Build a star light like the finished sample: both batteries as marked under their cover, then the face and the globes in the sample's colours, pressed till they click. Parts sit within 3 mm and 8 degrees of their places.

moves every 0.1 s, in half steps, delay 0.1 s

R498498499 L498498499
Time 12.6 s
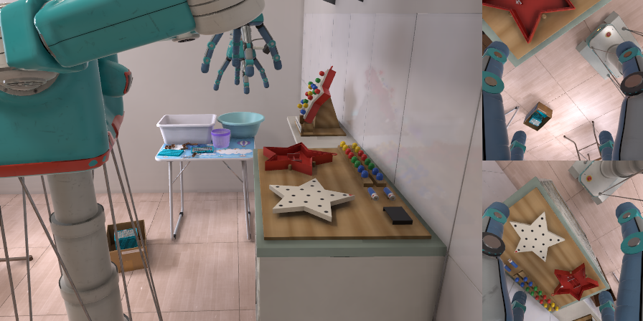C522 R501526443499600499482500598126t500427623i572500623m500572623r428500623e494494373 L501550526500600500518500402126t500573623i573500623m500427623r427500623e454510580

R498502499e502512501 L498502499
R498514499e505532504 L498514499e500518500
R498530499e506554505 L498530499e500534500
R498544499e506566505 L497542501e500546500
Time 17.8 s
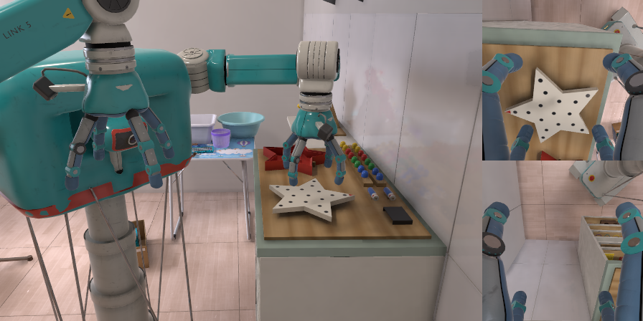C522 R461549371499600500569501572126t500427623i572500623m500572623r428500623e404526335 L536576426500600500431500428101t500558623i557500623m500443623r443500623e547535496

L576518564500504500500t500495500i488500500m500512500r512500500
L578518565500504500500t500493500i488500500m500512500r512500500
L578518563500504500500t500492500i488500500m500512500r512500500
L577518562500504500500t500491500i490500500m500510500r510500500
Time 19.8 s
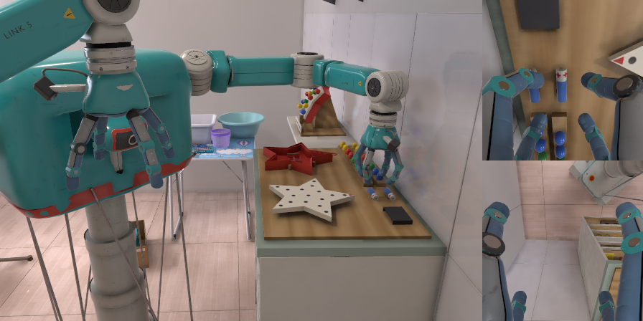C522 R461549371499600500569501572126t500427623i572500623m500572623r428500623e405526335 L580594460500600500427500432054t500534623i534500623m500466623r466500623e546540525

hold
hold
hold
L501504503t500492500i495500500m500505500r505500500
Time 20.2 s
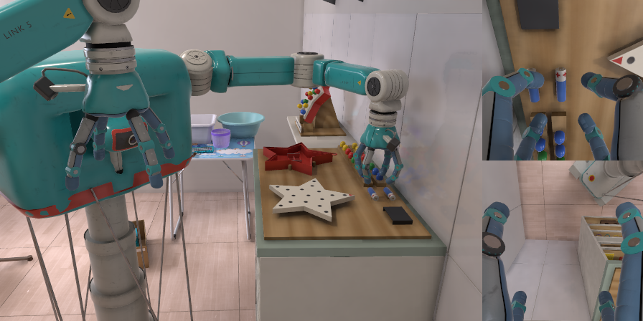C522 R461549371499600500569501572126t500427623i572500623m500572623r428500623e404526335 L580593460500600500427500432054t500534623i534500623m500466623r466500623e546540525

L500512504t500490500
L500526509500498500500t500495500i495500500m500505500r505500500
L499536511500496500500t500497500i495500500m500505500r505500500
L498536508500496500500t500498500i495500500m500505500r505500500
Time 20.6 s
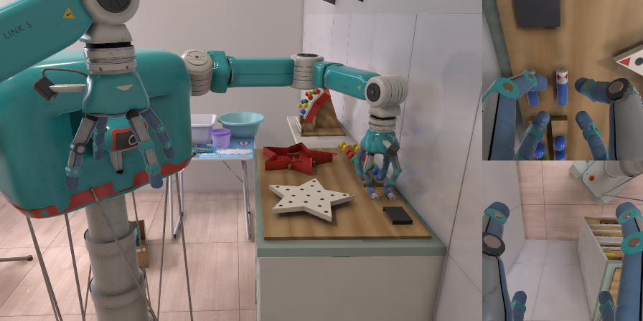C522 R461549370499600500569501572126t500427623i572500623m500572623r428500623e404526335 L580598461500600500427500431041t500526623i529500623m500471623r471500623e546541525

L498528504t500496499i495500499m500505499r505500499
L499520502t500491496i488500495m500512495r512500495
L500510500t500498500i496500499m500504499r504500499
L498502499t500503501i502500501m500498501r498500501
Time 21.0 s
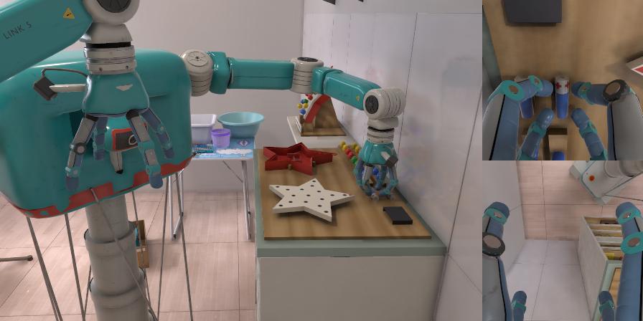C522 R461550371499600500569501572126t500427623i572500623m500572623r428500623e404526335 L580604462500600500428500430026t500520621i520500621m500480621r480500621e546544526

L497500501
Lt500503501
hold
Lt500497501i497500501m500503501r503500501
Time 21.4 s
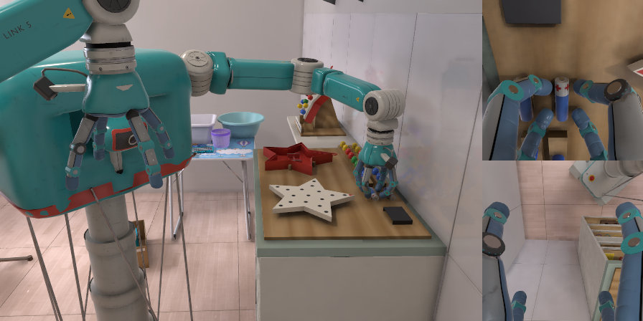C522 R461549371499600500569501572126t500427623i572500623m500572623r428500623e404526335 L580604462500600500428500430034t500524623i524500623m500476623r476500623e546544525

Lt500488500i489500500m500511500r511500500
Lt500488500i488500500m500512500r512500500
Lt500496499i496500499m500504499r504500499
Lt500496497i493500496m500507496r506500496
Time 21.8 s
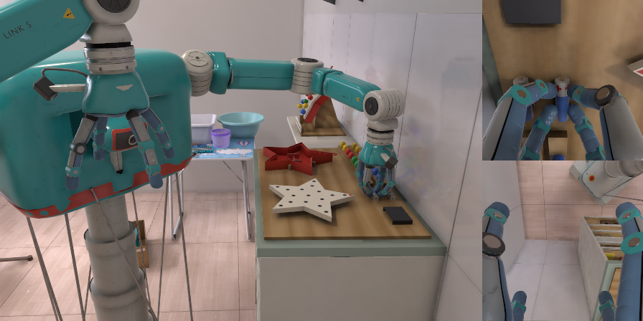C522 R461549371499600500569501572126t500427623i572500623m500572623r428500623e404526335 L580604462500600500428500430018t500515624i517500624m500484624r484500624e546544525

Lt500492495i488500493m500512493r511500494
L499496502i488500494m500512494
L499486502t500492496i487500493m500513493r513500493
L496472503
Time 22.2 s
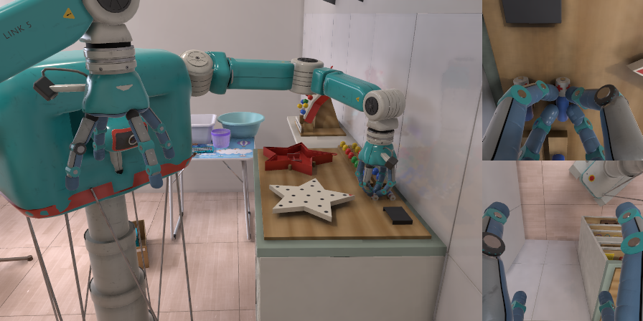C522 R461550370499600500569501572126t500427623i572500623m500572623r428500623e404526335 L580604462499600500428500430015t500513622i515500622m500485622r485500622e546544525

L489452513
L479440530500498500500
L460450559498488499500
L445468580498474499500
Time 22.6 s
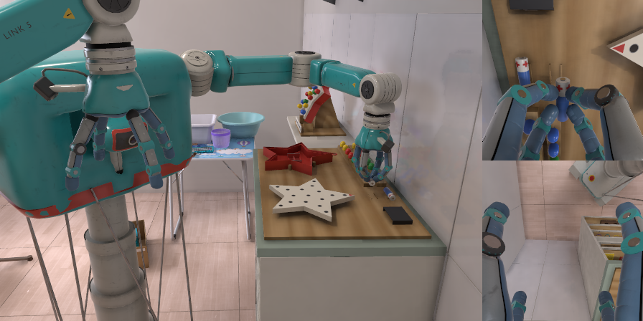C522 R461550370499600500569501572126t500427623i572500623m500572623r428500623e404526335 L577595466500600500429500429015t500513622i515500622m500485622r485500622e545539529

L447484577498448499500
L458492559496424500500
L466498546496414500500
L470498543496412498500
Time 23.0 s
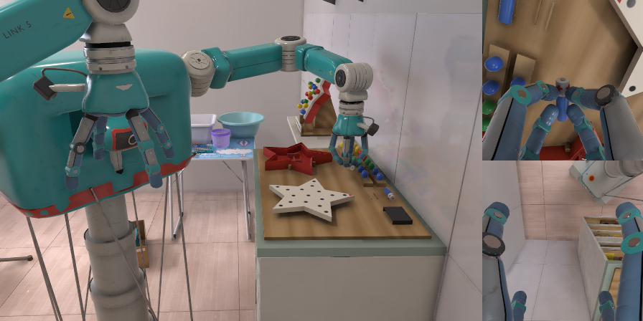C522 R461549371499600500569501572126t500427623i572500623m500572623r428500623e404526335 L568592479501600498458498409015t500513622i515500622m500485622r485500622e537531546

L470498543497410496500
L471496541497410496500
L472496540497412496500
L472496540497412496500
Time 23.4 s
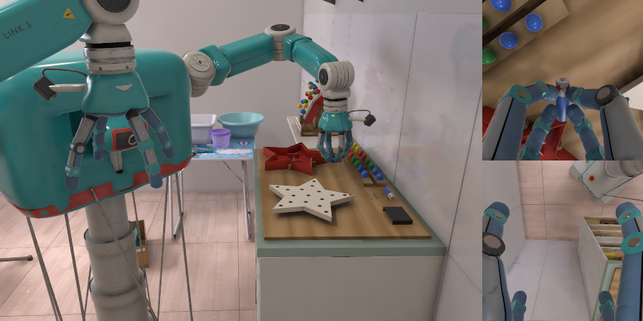C522 R461549371499600500569501572126t500427623i572500623m500572623r428500623e404526335 L561592489506600497530496405015t500513622i515500622m500485622r485500622e530523555

L469498541500410496500
L469498541501410494500
L471498541501412494500
L474496541502412496500
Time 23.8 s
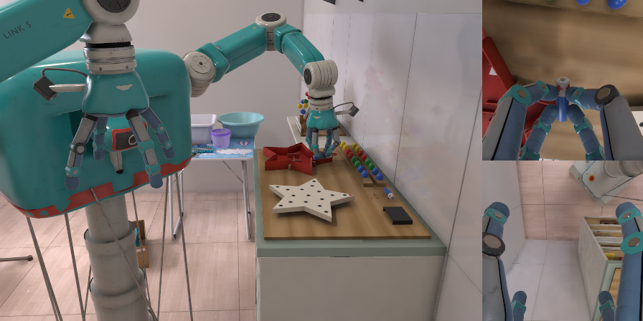C522 R461549371499600500569501572126t500427623i572500623m500572623r428500623e404526335 L555592498510599502582493443015t500513622i515500622m500485622r485500622e524515560

L472498540504412497500
L472498540504410495500
L471498541504410495500
L471498541504412497500e480484510
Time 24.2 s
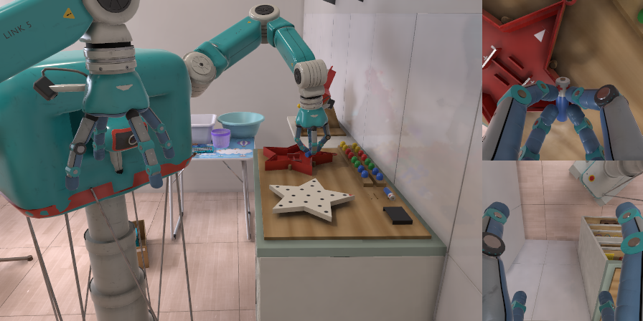C522 R461549371499600500569501572126t500427623i572500623m500572623r428500623e404526335 L549592507509599510599491505015t500513622i515500622m500485622r485500622e519509562

L470498543504416497500
L468500547505422498500
L466504550504442500500
L466508546503464499500
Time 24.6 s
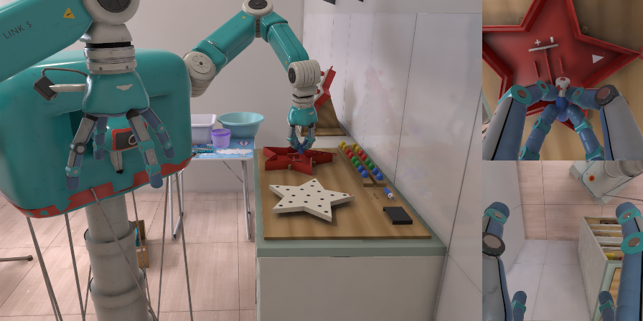C522 R461549371499600500569501572126t500427623i572500623m500572623r428500623e404526335 L544592515503599516583488555015t500513622i515500622m500485622r485500622e513505564

L477512533500482500500
L487512518
hold
L499500502
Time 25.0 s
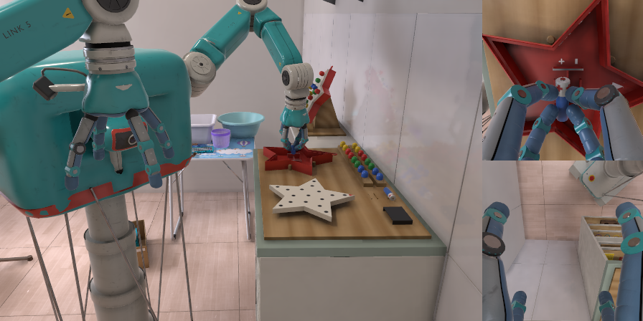C522 R461549371499600500569501572126t500427623i572500623m500572623r428500623e404526335 L538595523500599517572488568015t500513622i515500622m500485622r485500622e509500564

hold
hold
hold
hold
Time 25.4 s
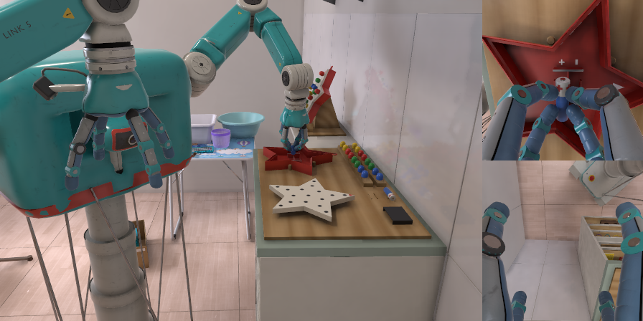C522 R461549371499600500569501572126t500427623i572500623m500572623r428500623e404526335 L539596523500599517572488568015t500513622i515500622m500485622r485500622e509500564

L500498500
hold
hold
hold
